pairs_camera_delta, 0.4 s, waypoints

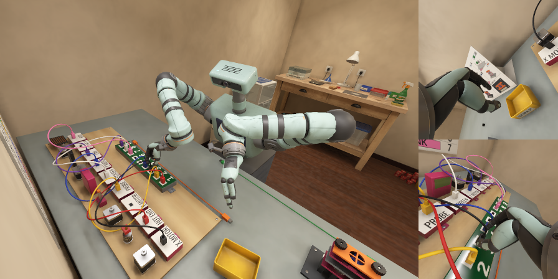R -231 96 747, -32 91 28, -73 -42 53, 15, tips 13 20 105, 13 58 106, 5 37 63. L 60 160 502, 14 97 18, 26 -21 94, 18, tips 12 -18 105, 13 -61 106, 5 -37 62. Base. Camera 565, 12 -85 -51

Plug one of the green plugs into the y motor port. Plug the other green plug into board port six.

R: position x=+2 y=-3 z=+1 rotation rx=-0.1 ry=+0.0 rz=+0.0 grip=+2 thumb thumb_x=+0 thumb_y=-2 thumb_z=+0 index index_x=+0 index_y=+1 index_z=+0 middle middle_x=+0 middle_y=+0 middle_z=+0 | L: position x=+0 y=+0 z=+0 grip=-1 thumb thumb_x=+0 thumb_y=+0 thumb_z=+0 index index_x=+0 index_y=+0 index_z=+0 middle middle_x=+0 middle_y=+0 middle_z=+0 | base forward=+0 left=+0 turn_left=+0.0
